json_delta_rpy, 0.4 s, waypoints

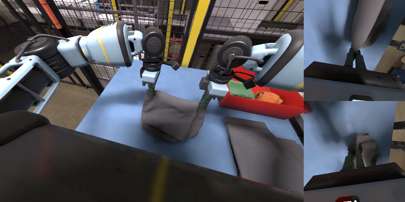R 470 -132 151, -14 0 -99, -99 -1 14, 10. L 476 94 150, -14 -1 -99, -99 0 14, 8. Base. Head 14 54. Camera 183 18 504, 56 14 -81, 25 -97 0

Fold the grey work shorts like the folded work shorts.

{"right": {"position": {"x": 27.2, "y": 0.2, "z": -25.2}, "rotation": {"roll": -0.1, "pitch": 2.5, "yaw": 0.0}, "grip": 0.05}, "left": {"position": {"x": 27.4, "y": 0.1, "z": -24.5}, "rotation": {"roll": -0.1, "pitch": 2.2, "yaw": 0.0}, "grip": 0.05}, "base": {"forward": 0.1, "left": 0.0, "turn_left": 0.0}}
